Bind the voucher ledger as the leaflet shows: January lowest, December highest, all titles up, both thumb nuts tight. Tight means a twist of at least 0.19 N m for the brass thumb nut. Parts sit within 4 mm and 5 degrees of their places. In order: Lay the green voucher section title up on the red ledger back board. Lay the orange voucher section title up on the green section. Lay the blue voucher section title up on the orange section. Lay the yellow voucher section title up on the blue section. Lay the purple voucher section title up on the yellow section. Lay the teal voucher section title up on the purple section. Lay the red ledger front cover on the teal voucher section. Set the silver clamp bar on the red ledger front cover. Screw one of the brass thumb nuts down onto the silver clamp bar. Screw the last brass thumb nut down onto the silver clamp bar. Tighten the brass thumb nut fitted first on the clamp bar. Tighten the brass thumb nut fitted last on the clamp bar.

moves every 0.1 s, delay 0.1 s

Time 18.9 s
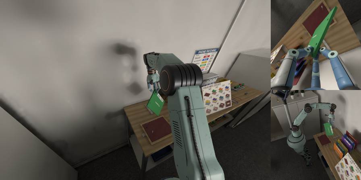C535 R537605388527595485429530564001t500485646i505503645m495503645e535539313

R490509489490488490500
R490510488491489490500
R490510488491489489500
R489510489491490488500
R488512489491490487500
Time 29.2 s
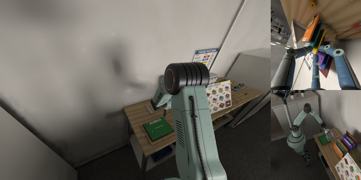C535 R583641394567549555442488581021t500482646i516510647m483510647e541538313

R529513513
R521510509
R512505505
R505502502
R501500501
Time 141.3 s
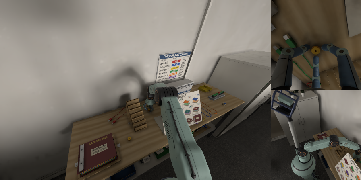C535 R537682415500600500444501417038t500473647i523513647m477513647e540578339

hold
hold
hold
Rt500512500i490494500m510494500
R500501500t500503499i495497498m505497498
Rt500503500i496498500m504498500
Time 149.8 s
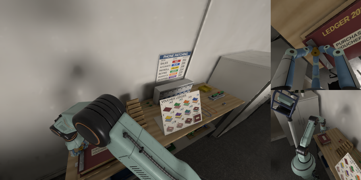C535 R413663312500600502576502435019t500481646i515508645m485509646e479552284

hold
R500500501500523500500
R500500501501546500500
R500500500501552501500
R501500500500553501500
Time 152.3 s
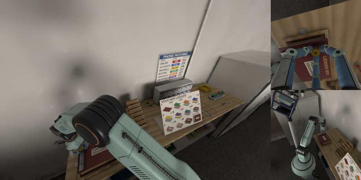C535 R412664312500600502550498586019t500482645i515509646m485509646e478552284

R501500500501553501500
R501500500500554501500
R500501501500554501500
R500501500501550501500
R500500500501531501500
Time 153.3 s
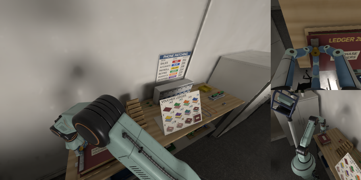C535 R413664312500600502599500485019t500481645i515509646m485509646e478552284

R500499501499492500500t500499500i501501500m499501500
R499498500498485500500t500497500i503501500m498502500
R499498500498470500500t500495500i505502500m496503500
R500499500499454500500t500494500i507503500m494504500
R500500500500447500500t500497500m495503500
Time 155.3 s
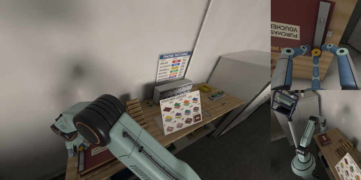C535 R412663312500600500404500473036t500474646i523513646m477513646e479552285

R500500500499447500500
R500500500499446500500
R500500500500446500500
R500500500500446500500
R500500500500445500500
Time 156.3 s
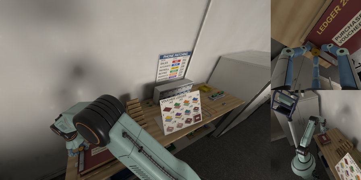C535 R412663312500600500569500428036t500474646i523513646m477513646e479552285

R500500500500469500500
R500500500500490500500
hold
hold
R500500500500501500500t500504500i496497500m505498500
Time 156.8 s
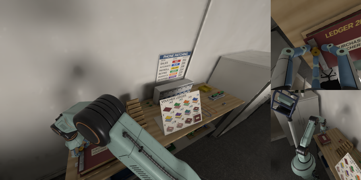C535 R412663312500600500587500450036t500474646i523513646m477513646e479552285

R499500500500502500500t500510500i490494500m510494500
R499500499500502500500t500510500m510494500
R500500499500503500500t500501500i498499499m502499499
R500500500500507500500t500504498i493496496m507496496
R500501500500514500500t500511494i485492491m514492491
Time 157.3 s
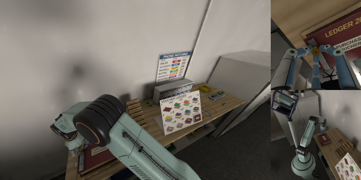C535 R412663312500600500583500444022t500480646i517509646m484509646e478552285

R500500500500530500500t500515493i481490489m518489489
R500500500500546500500
R500500500500553499500i481492490
R500499500500554499500
R500499500501554500500i481493490m517488490
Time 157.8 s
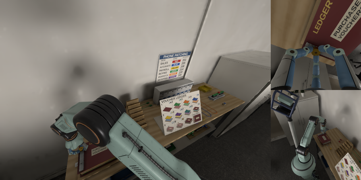C535 R412663312500600500516500401019t500482645i516507645m486509645e478553285

R500500500501555500500
R500500500500555500500
R500499500500554500500
R500499500500555500500
R500500500500555500500
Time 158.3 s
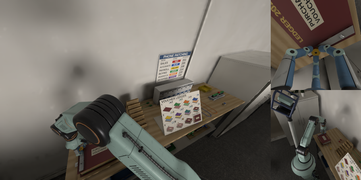C535 R412663312500600500423500436019t500482645i516508645m485509646e479552285

R500500500500555499500
R500500500500554499500
R500500500500554500500
R500500500500554500500
R500500500500555500500
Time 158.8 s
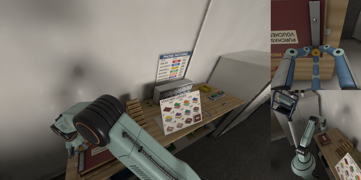C535 R412663312500600500406500534019t500482645i516508645m485509646e478553285

R500500500501555500500
R500500500501554500500i481494490m516488489
R500500500500553500500
R500500500500553500500
R500500500500555500500
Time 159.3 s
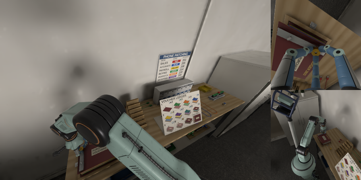C535 R412663312500600500481500598019t500482645i515508645m485508646e478553285

R500500500500555500500
R500500500500555500500
R500500500500554500500
R500500500501554500500
R500500500501553500500
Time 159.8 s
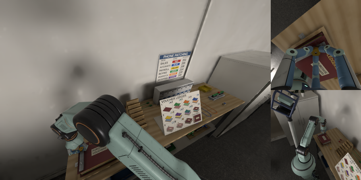C535 R412663312500600500576500565019t500482645i515509645m484508646e478553285

R500500500500554500500
R500500500500555500500
R500500499500550500500
R500500499500530500500
R500500499500510499500
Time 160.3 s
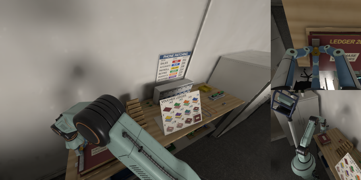C535 R412663312499600500599501483019t500482645i515509645m484508645e478552285

hold
R500500499500500500500
Rt500513493i483493491m517489490
Rt500510495i487494494m513492493
R500499499500499500500t500503498i495498498m505497498
R500499499500497500500t500499500i501501500m499500500
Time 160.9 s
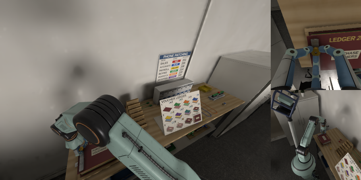C535 R412663312500600500598500481019t500482645i515509646m485509646e478553285

R500499499500492500500t500497500i502502500m497501500
R500498499500486500500t500496500i503502500m496502500
R500499500500470500500
R500500500500454500500
R500500500500448500500t500498500i502501500m498502500
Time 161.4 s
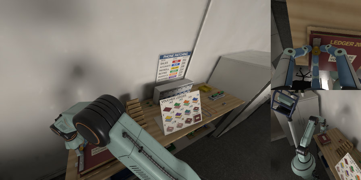C535 R412663312500600500599500517028t500477645i519511646m481510646e478552285

R500500500500446500500t500498500i503502500m498502500
R500500500499446500500t500498501
R500500500499446500500t500498501m498501501
R500500501500446501500i501501501
R500500501500445501500
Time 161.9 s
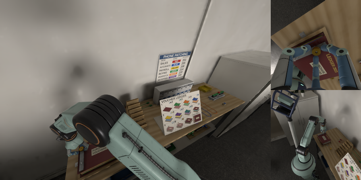C535 R412663312500600500536500593035t500475646i522513646m478513646e479552285

R501500500500446500500
R500500500500447500500
R500500500500445500500
R500500500500446500500
R500500500500446500500
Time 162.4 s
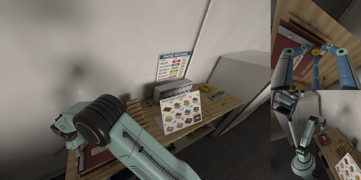C535 R412663312499600501438499578036t500474646i522513647m477513647e479552285

R500500500500446499500
R500500500500445499500
R500501500499447500500
R500500500499446500500
R500500500500446500500
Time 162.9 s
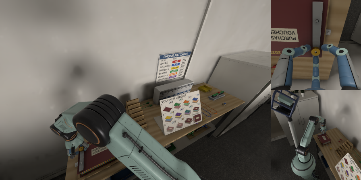C535 R412663312500600500401500487036t500474646i522513647m477513647e479552285

R500500499500446500500
R500500500500447500500
R500500500500446500500
R500500500500446500500
R500500500500446500500
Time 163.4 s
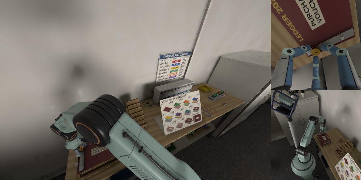C535 R412663312500600500461500408036t500474646i522513647m477513647e478552285

R500500500500446500500
R500500500500447500500
R500500500499446500500
R500500500499446500500
R500500500500450501500
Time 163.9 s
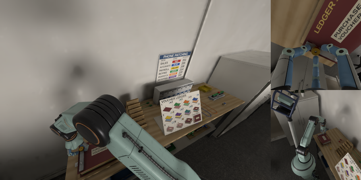C535 R412663312500600500559500419036t500474646i522513647m477513647e478552285

R500500500500469501500
R500500500500489500500
hold
hold
Rt500511500i489493500m511494500
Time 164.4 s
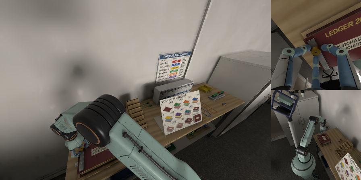C535 R412663312500600500585500447036t500474646i522513647m477513647e478552285

R500500501500501500500
R500500501500502500500t500506500i495497499m505497499
R500500500500504500500t500504498i493496496m508496496
R500500500500508500500t500510495i485491491m515491491
R500500500500514500500t500516492i479488487m521488487
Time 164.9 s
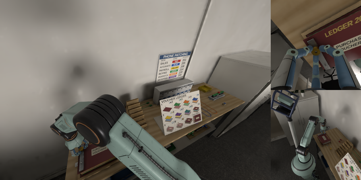C535 R412663312500600500582500443021t500482647i516509647m484510647e478552285

R500499501500530500500t500515492
R500499501500546500500m519488488
R500499500500553500500
R500499500500554500500
R500499500500554499500
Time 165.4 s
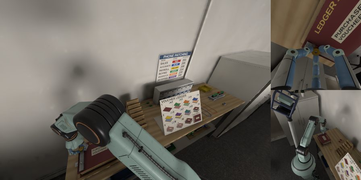C535 R412663312499600500522500403019t500483646i515509647m485509646e479552285

R500499500500554499500
R500499500501554500500
R500499500501555500500
R500499500500554500500
R500499500500554500500
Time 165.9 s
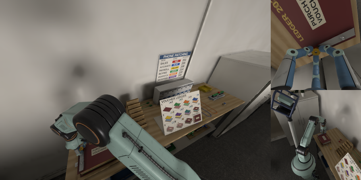C535 R412663312500600501427500431019t500483646i515509646m485509646e478552285

R500499500500553500500
R500499500500554500500
R500499500500555500500
R500499500500553500500
R500499500500555500500
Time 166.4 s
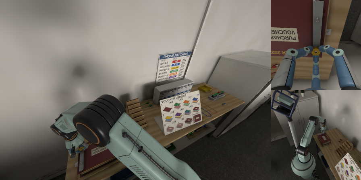C535 R412663312500600500404500527019t500483646i515509646m485509646e478552285

R500499500500555500500
R500499500500554500500
R500499500500554500500
R499499500500554500500
R499499500501554500500
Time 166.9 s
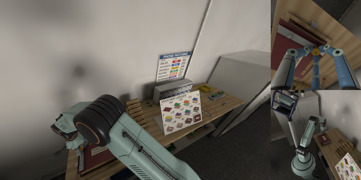C535 R412663312500600500474500597019t500482646i515509646m485509646e478552285

R500499500501555500500
R500499500500554500500
R499499500500554500500m518488488
R499499500500555500500
R499499500500555500500
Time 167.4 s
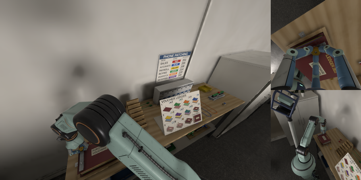C535 R412663312500600500570500571019t500483646i515509646m484508646e478553285

R499499500500554500500
R500499500501554500500
R500499500501550500500
R499499500500532500500
hold
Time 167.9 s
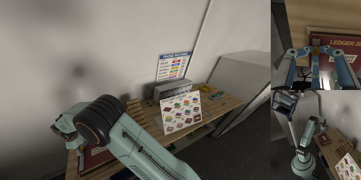C535 R412663312500600500598501483019t500483646i515509646m484508646e478552285

hold
hold
R500499501500498500500t500508497i490494495m510494495
R500499501500497500500t500499500i499500500m501500500
R500499501500493500500t500498500i502501500m498501500
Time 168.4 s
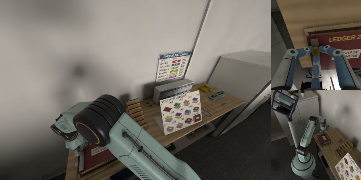C535 R412663312500600500598500480020t500482646i515510647m483509647e478552285

R500499500500486499500t500496500i504502500m497502500
R500499500500469499500t500493500i507503499m495503499
R500500500500453500500t500494500m495503499
R500500500499446500500i504502500m497502500
R500500500499446500500
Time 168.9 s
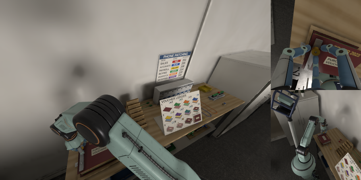C535 R412663312500600500590499544035t500474646i522513646m478512646e478553285

R500500500499445500500
R500500500500445501500
R500500500500445501500
R500500500499445500500
R500500500499445500500
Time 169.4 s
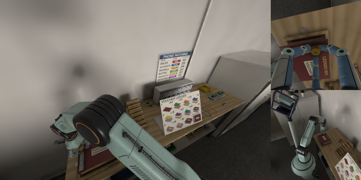C535 R412663312500600500508500600036t500474646i522513646m477513646e478553285

R500500501500445500500
R500500500500446500500
R500500500499447500500
R500500500499445500500
R500500500500445500500
